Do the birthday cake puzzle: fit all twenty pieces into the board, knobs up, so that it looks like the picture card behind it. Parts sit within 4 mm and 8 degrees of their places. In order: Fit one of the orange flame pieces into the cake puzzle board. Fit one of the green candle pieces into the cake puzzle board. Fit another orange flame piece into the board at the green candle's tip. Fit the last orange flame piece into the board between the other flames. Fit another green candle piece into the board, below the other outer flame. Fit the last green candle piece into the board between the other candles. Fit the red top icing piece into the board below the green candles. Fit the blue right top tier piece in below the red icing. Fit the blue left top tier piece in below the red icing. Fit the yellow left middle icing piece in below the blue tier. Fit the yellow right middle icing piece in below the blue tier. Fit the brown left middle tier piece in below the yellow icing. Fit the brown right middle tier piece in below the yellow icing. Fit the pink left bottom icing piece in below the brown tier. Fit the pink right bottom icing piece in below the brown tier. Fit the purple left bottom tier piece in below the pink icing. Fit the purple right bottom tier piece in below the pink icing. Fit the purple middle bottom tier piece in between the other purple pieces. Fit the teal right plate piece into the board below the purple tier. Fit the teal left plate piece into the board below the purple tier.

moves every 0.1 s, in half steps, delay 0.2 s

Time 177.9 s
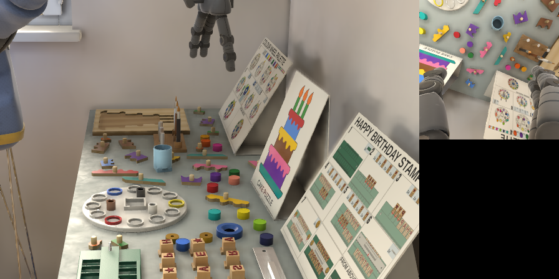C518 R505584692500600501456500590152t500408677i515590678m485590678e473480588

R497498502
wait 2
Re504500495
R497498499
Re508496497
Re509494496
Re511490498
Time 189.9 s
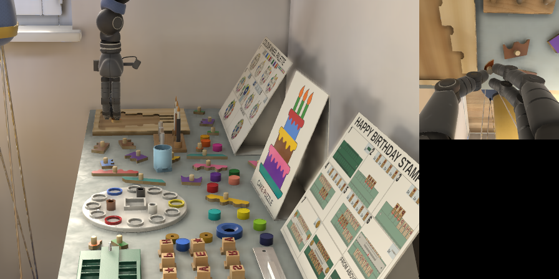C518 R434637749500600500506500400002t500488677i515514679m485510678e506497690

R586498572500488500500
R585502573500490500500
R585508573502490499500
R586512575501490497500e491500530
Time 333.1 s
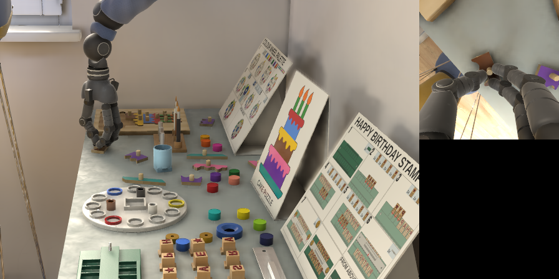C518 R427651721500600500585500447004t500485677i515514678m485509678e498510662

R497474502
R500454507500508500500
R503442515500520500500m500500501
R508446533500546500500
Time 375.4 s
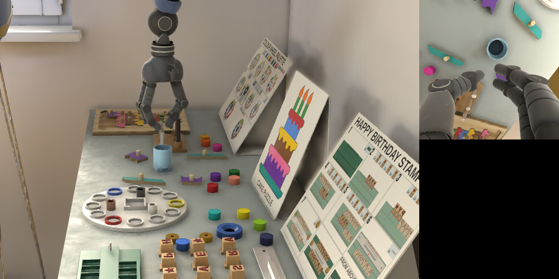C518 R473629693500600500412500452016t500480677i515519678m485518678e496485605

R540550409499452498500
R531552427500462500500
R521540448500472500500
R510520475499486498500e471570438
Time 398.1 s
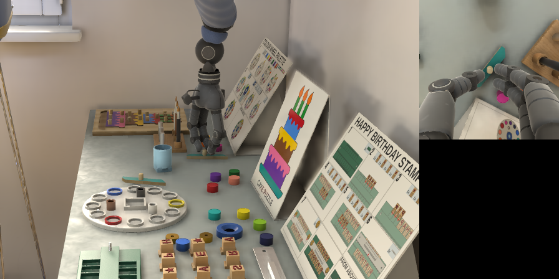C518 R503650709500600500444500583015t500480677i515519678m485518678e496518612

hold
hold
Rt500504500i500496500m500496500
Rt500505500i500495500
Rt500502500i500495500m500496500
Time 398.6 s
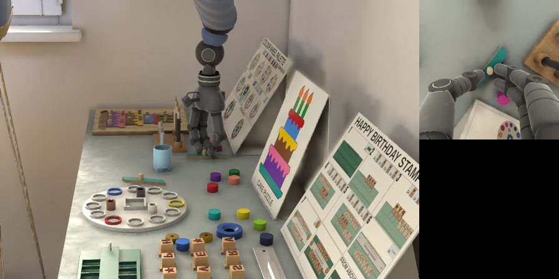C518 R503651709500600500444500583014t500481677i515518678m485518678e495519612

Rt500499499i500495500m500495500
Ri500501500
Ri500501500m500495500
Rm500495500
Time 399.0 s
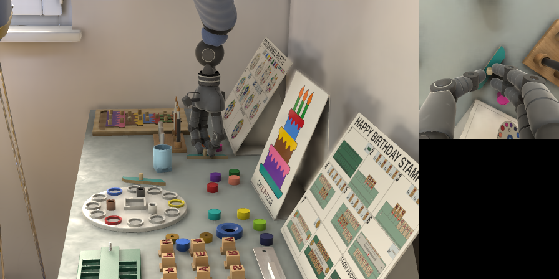C518 R503651709500600500444500583008t500482677i515513678m485513678e495519612

Ri500499500m500500499
Rt500503499i500498499m500499499
Rt500504499i500497499
Rt500503499
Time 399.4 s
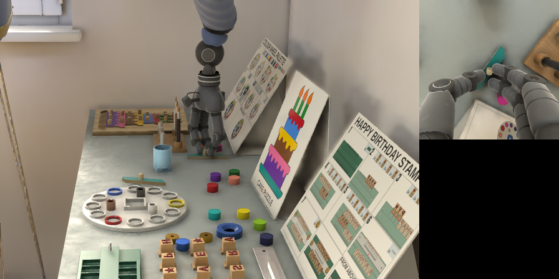C518 R503651709500600500444500583007t500482676i515514678m485509677e495519612

R497498502t500501500i500499500
R497496502
R497488502i500499500
R498474501
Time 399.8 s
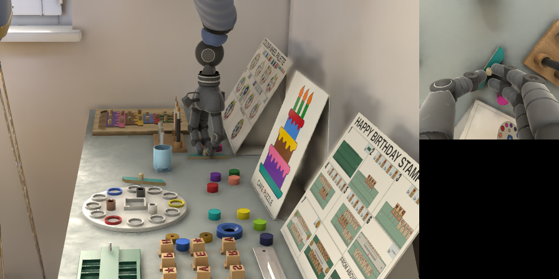C518 R502651709500600500444500583004t500484676i515513677m485509677e495519612

R495452503500498500500e504468492
R491430508500496500500
R482404517500492500500
R472386523500486500500
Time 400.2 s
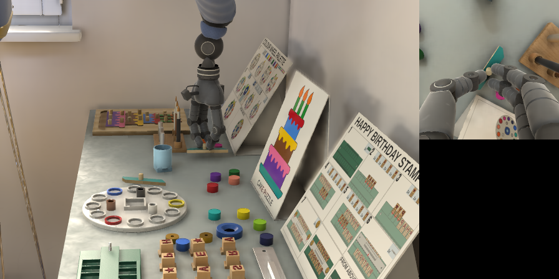C518 R502642710500600500443500582004t500484676i515513678m485508677e496513611

R460378534500478500500i500498500e510430515
R447388540498472501500t500501500e511432531
R433410554498462501500t500502499i500498499m500499500e513442552
R419436566498454501500t500503499i500497499e513454570
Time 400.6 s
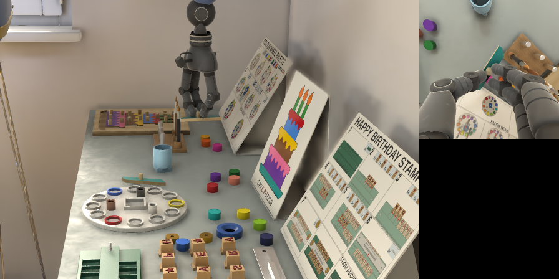C518 R495622714501600501433500575004t500484676i515512678m485508677e497503612

R404468576498446501500m500498500e512432602
R397488580499444503500m500499500e508414624
R395506581499444503500e501448629
R396516578499444503500
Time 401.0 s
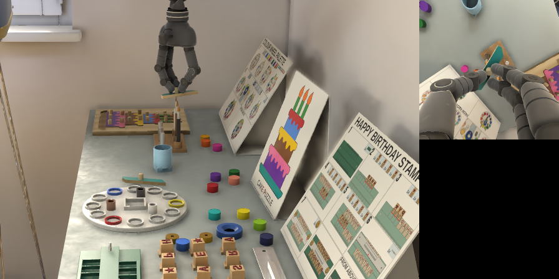C518 R475611730501600500410501544002t500485676i515512678m485507677e500485634

R401532575499444503500i500497499
R405546570501446502500
R405556570500448500500
R404558573500450500500
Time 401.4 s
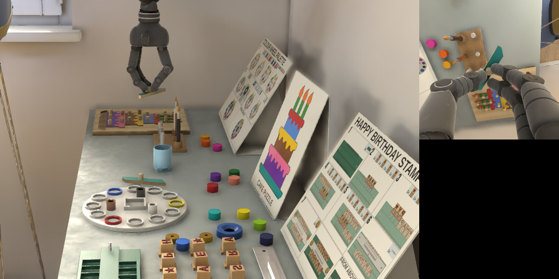C518 R455618745500600500400500505002t500485676i515512678m485507677e499488658

R407556573500450500500e472544614
R406558572503450501500e468542608
R407556569503450501500e461544607
R408556568501450502500e458554600
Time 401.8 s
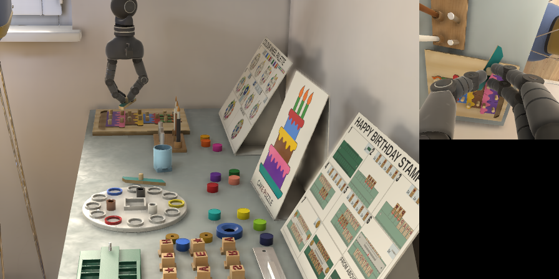C518 R436630760500600499405500469002t500485676i515512678m485507677e493497684

R428546555500460500500e465558571
R446538538502472499500e473552547
R473520518502486499500e487526520
R492504506
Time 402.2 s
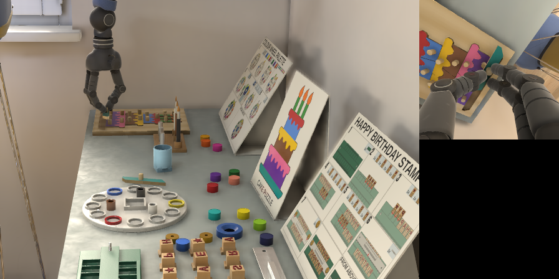C518 R421640771500600499417499444002t500485676i515512678m485507677e487505699

hold
hold
R499508498499508506500
R499518498496512512500
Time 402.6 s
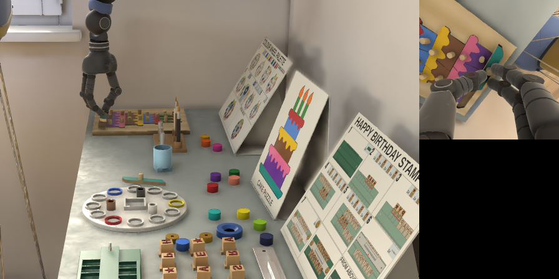C518 R420642772500600500419500441002t500485676i515512678m485507677e485508702

R499522498497510509500
R500518500
R497516499
R497514499
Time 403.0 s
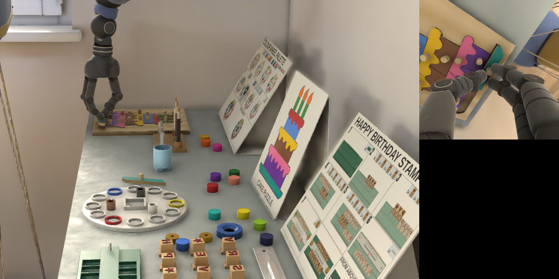C518 R420646772494600498416494446002t500485676i515512678m485507677e486513699

R497510499i500496499
R499508498
Ri500497499
Rm500499500
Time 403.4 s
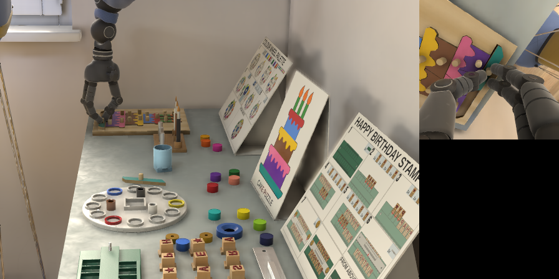C518 R419648772495600498416494446002t500484676i515511678m485507677e485515699

R498498501
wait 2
Rt500501500i500499500
Rt500499500i500501500m500501500
Rt500498500i500502500m500503500
Rt500496500i500503500m500505500
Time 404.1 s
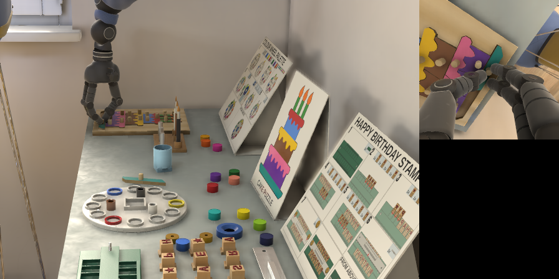C518 R419649772495600498416494446002t500484676i515512678m485506677e485515699

Rt500496500i500504500m500505500
Rt500498500i500505500m500508501
Rt500500501m500507501
Rm500506501
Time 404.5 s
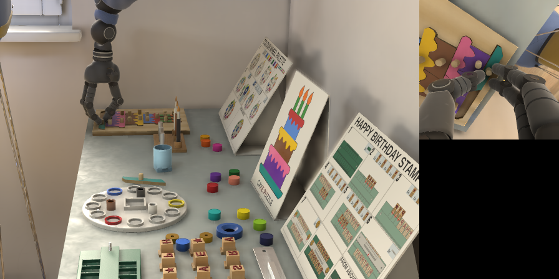C518 R419649772495600498416494446010t500480676i515515678m485511677e485515699

hold
R498498501
R498490501
R499478498500498500500
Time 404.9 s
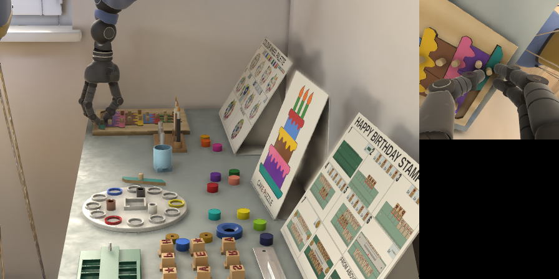C518 R420649772495600498416494446015t500481677i515518678m485518678e485515699

R503464483500492500500
R509458463502480499500
R520464429503462498500
R530478401503448498500e537448422
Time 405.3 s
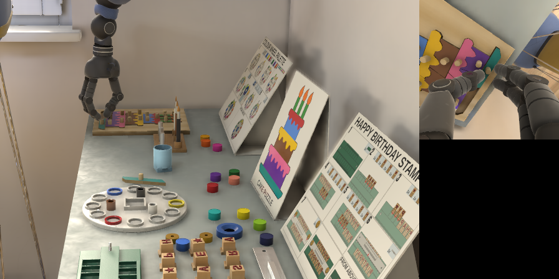C518 R421643768495600498420495441015t500481677i515518678m485518678e488510696

R536486385503440498500e541448406
R537488382503438498500e536456399
R535490386502438499500e532462397
R533492387500438500500e526462399
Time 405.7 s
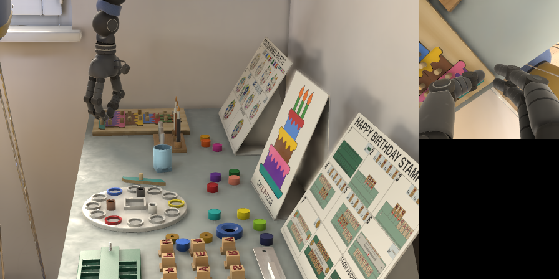C518 R428639746498600500450499414015t500481677i515518678m485518678e495500679

R535494386498438501500e524462398
R535494386498438501500e519466394
R536494388500438500500t500499500e514464390
R535498386499438498500
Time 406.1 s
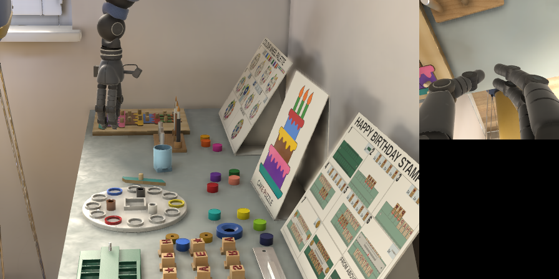C518 R436638722498600500493500400015t500481677i515518678m485518678e500492658

R536498388499440498500
R535500386498438501500
R536502388498438501500e492474369
R535504386500438500500e485476368
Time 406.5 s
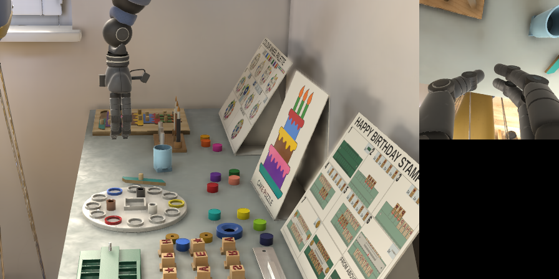C518 R444638698499600500536500407016t500480677i515518678m485518678e500486633

R535506386500438500500e477480364
R535506386500438500500e469482360
R533506387500438500500e462482360
R533506390500440500500e457480366
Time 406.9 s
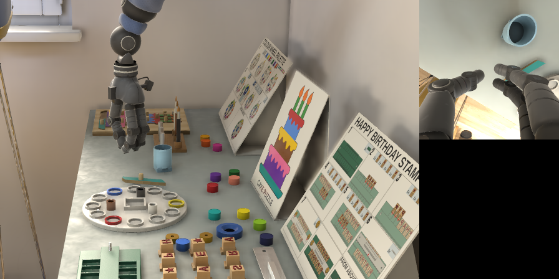C518 R452640674499600500573500432016t500480677i515518678m485518678e496482606

R525512414500452500500e457504380
R518514440500466500500e459528398
R509510470499482498500e473524434
hold
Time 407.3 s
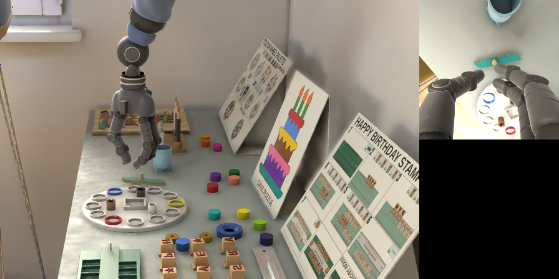C518 R458642655500600500592501461016t500480677i515518678m485518678e488482581

R498498501499498498500
hold
hold
R505506516e498526494
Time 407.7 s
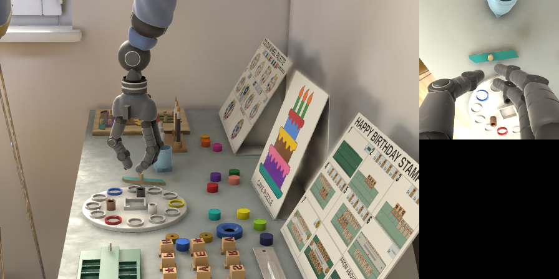C518 R458643654500600500593500464016t500480677i515518678m485518678e487483578

R512516528e502548496
R510526527
R505528516e489562476
R500526507e481564467
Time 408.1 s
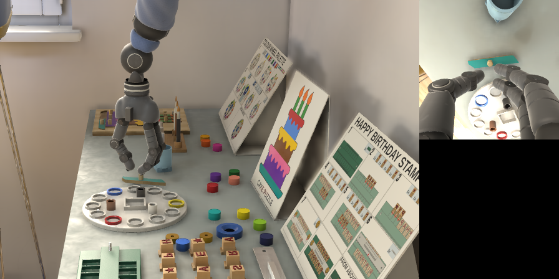C518 R460646657500600500593500464016t500480677i515518678m485518678e487490579

R494520499e480552470
R498508501e489524483
hold
hold
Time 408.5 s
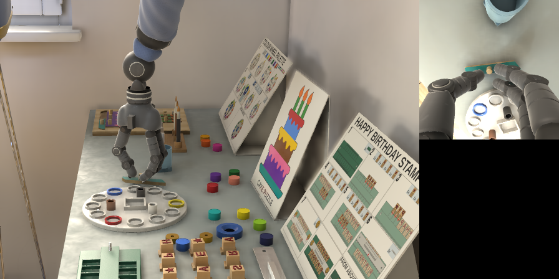C518 R460651658500600500593500464016t500480677i515518678m485518678e485500575

hold
hold
Rt500505500i500495500m500495500
hold
Rt500505500i500495500m500495500
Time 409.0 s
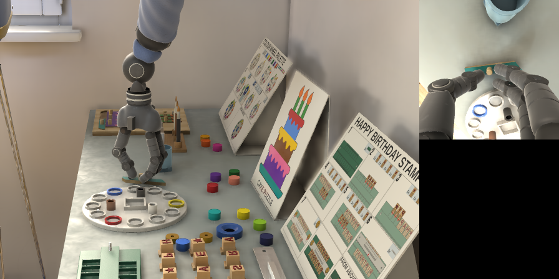C518 R461651658500600500593500464016t500480677i515518678m485518678e485500575

Rt500505500i500495500m500495500
Rt500505500i500499500m500495500
Rt500501500m500495500
Rt500502498i500496498m500499499
